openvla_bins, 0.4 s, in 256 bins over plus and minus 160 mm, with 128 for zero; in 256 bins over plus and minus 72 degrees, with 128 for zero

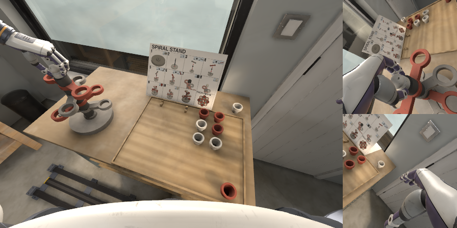R 450 10 303, 0 62 79, 0 -79 62, 96, tips 15 -12 123, 21 106 124, 4 106 125, -13 107 122, -28 104 102. L -437 -159 499, 3 60 80, -97 20 -12, 28, tips 15 -25 124, 24 -68 125, 6 -68 125, -10 -41 56, -22 -41 51. Base. Head 0 52. Camera 594, 0 -62 -79

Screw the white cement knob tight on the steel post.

128 128 128 128 128 128 255 128 128 128 128 128 128 128 128 128 128 128 128 128 128 128 128 128 128 128 126 125 38 129 139 131 129 122 130 128 124 129 128 128 128 128 128 128 128 128 128 128 128
